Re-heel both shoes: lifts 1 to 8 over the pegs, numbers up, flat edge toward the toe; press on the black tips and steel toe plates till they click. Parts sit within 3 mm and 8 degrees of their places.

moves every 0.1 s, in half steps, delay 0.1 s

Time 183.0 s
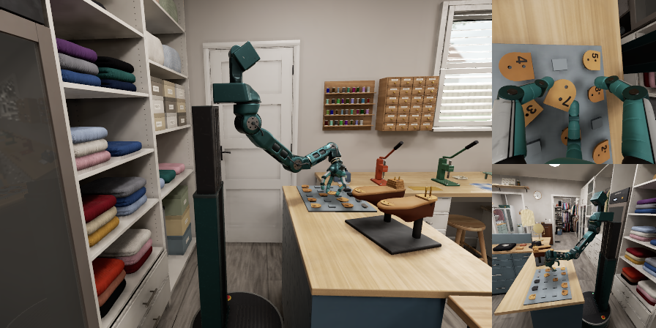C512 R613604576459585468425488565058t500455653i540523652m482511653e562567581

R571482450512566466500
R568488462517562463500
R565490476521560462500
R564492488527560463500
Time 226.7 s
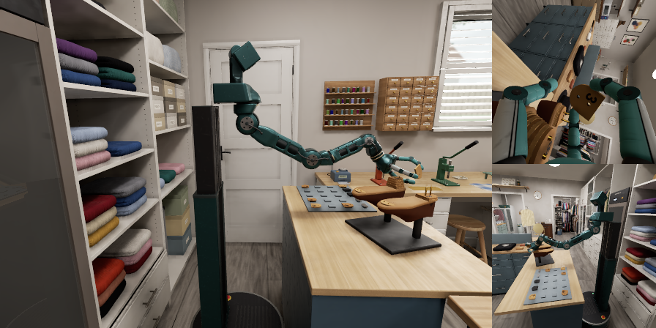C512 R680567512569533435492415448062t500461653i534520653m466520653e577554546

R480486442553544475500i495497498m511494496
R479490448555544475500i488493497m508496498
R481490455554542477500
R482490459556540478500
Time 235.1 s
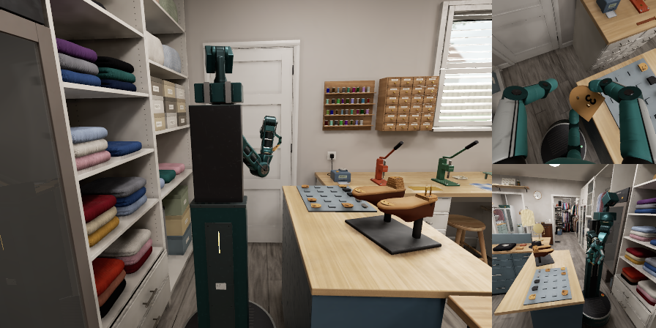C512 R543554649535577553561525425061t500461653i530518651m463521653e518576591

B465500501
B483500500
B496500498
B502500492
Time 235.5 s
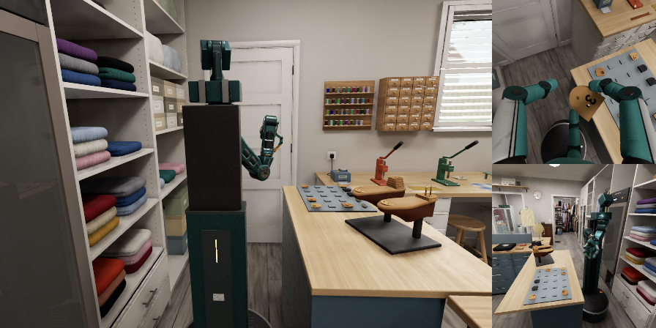C512 R542552630535576555561526425061t500461653i530518651m463521653e517576576

B503500484
B502500475
R501496486 B502500469
B502500463
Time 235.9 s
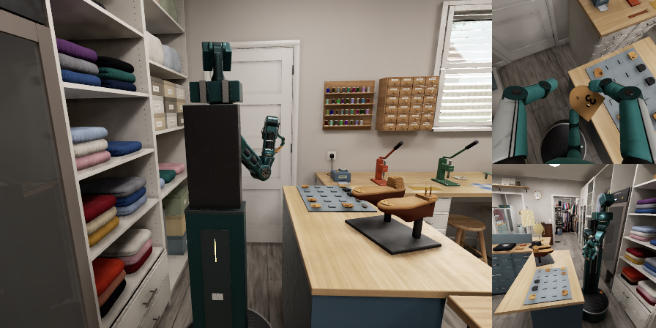C512 R546553631537577552558525422061t500461653i530518651m463521653e519576576

R502500502500502500500 B503500457
R501502508 B503500450
B504500444
R500500496 B504500440
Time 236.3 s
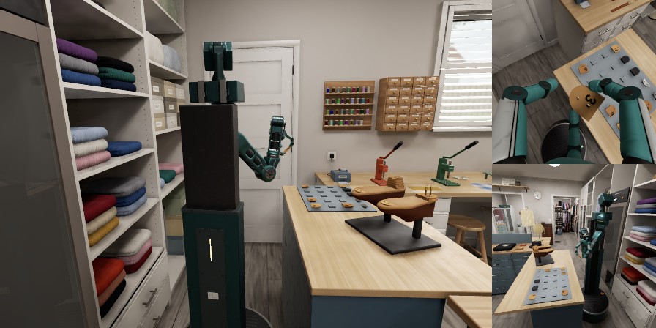C512 R559553622543577547547525416061t500461653i530518651m463521653e526576570

B505500435
B505500430
B505500425
B505500422
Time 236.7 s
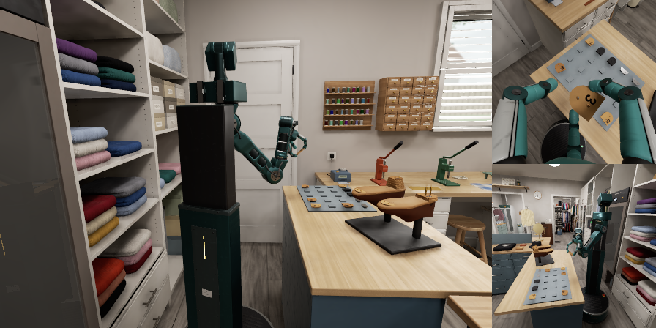C512 R576553604552577538530525408061t500461653i530518651m463521653e534576561

R500500500 B506499419
B506499416
B506499414
B506499414
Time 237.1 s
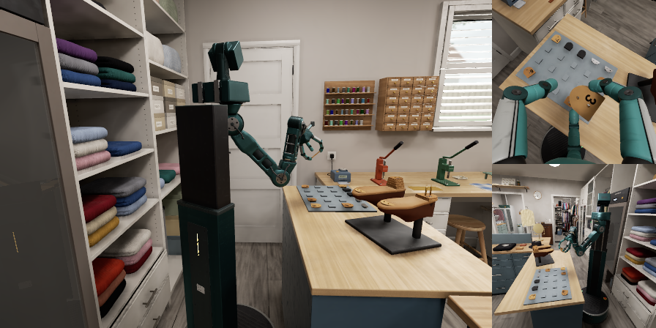C512 R591553584558577527511525404061t500461653i530518651m463521653e541576548

B506499412
B506499412
B506499412
B506499414
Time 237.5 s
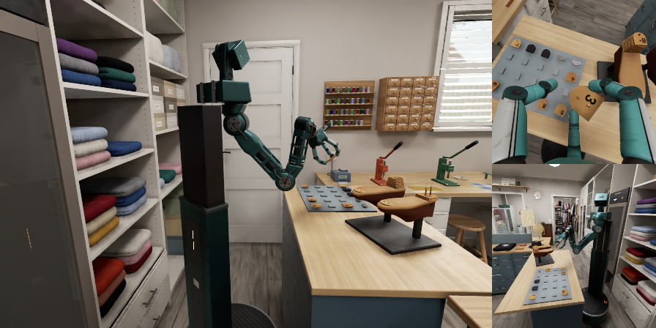C512 R603553550563577509483525405061t500461653i530518651m463521653e546576532

B506499415
B506499418
B505499421
B505499424
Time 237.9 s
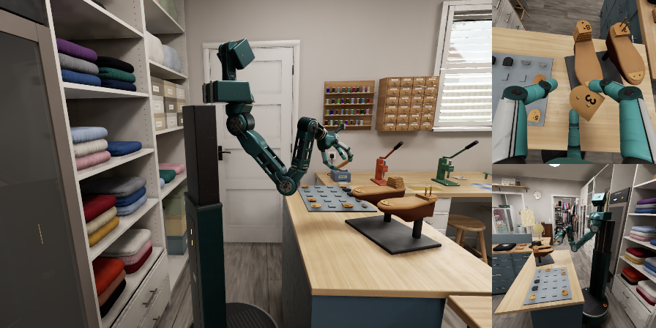C512 R607553519564577494460525412061t500461653i530518651m463521653e546576516

B505499428
B505499432
B504500438
B504500443
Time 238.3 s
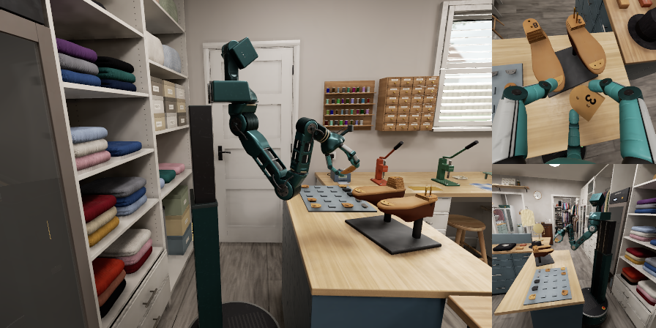C512 R603553493561577480443525422061t500461653i530518651m463521653e543576502

B503500449
B503500454
B502500460
B502500466
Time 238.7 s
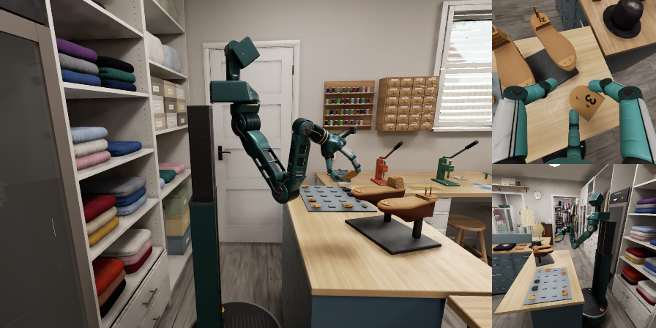C512 R597553474557577471431525432061t500461653i530518651m463521653e539576493

R501500503 B502500473
B502500481
B501500489
R501500502
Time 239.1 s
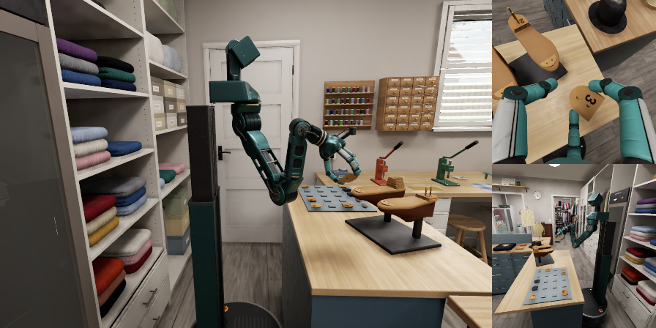C512 R593553465555577466426525438061t500461653i530518651m463521653e536576488

hold
hold
hold
hold
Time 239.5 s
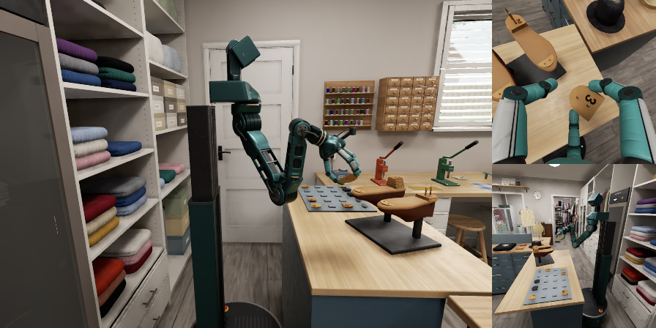C512 R592553465554577466425525438061t500461653i530518651m463521653e536576488

R529504509504502499500
R558506516510504500500
R581508524518508500500
R592508527523510500500
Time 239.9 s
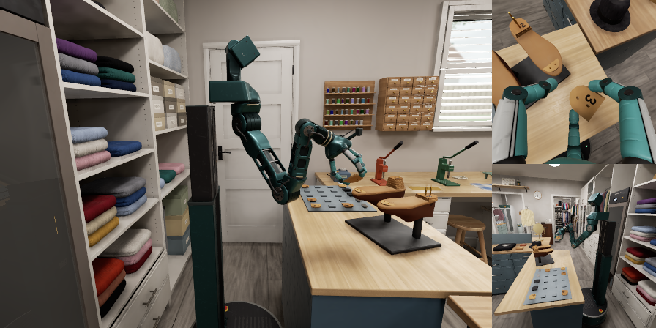C512 R600554467553579469424528441061t500461653i530518651m463521653e539576490

R596510528527510499500
R596510528529512499500
R592510527531512500500
R592510527532512498500
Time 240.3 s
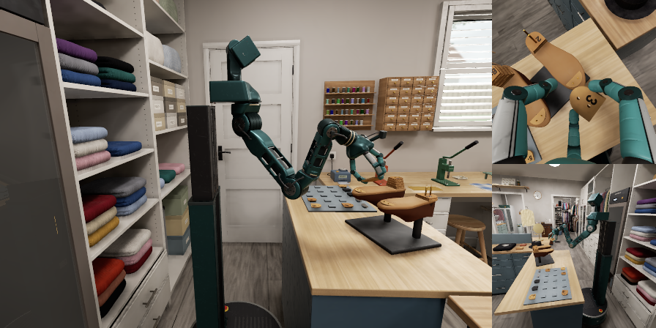C512 R620556473551584481420539455061t500461653i530518651m463521653e549573495

R593510525532514498500
R593510525532514498500
R593510525532514498500
R594510528532512498500
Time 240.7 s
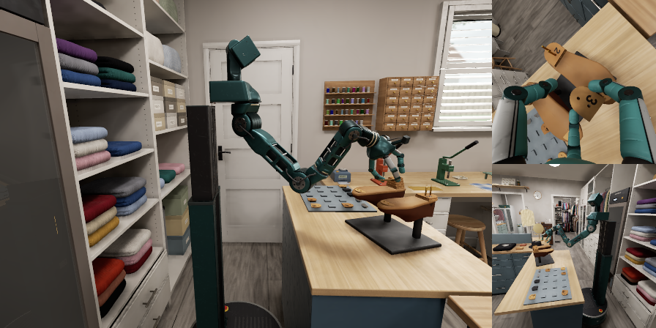C512 R639559479550586496416547473061t500461653i530518651m463521653e557567498

R596508528530512497500
R594510528525510498500
R585510523521508499500
R569510519515506498500
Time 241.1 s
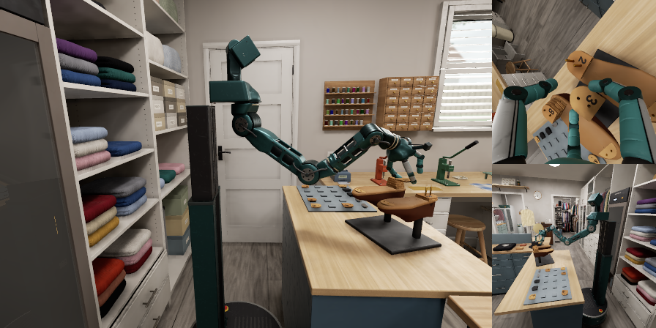C512 R657561484551586508415551487061t500461653i530518651m463521653e565560501

R541506510
R514502503502502499500
hold
hold
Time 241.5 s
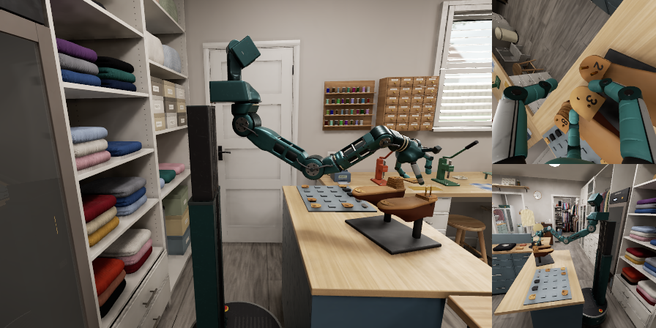C512 R667562487551585513415552493061t500461653i530518651m463521653e569555502

hold
hold
R500500498
hold
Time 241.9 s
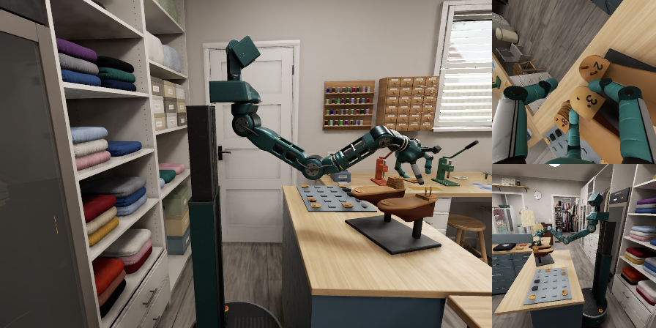C512 R666562487551585513415552494061t500461653i530518651m463521653e569555502

hold
hold
R516502483498502500500
R535506466498502501500
R544506457495500503500
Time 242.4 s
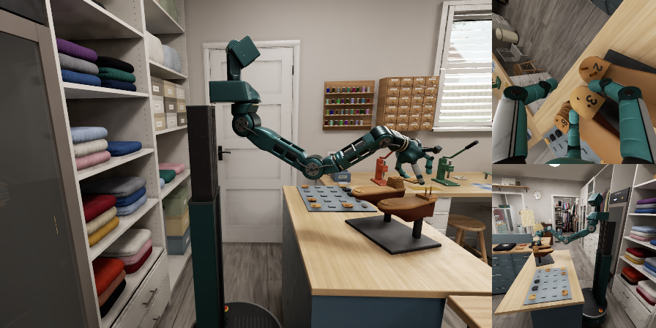C512 R667562487551585513415552494061t500461653i530518651m463521653e570554501

R541504459
R525506473498502501500
R509506490
R501508502
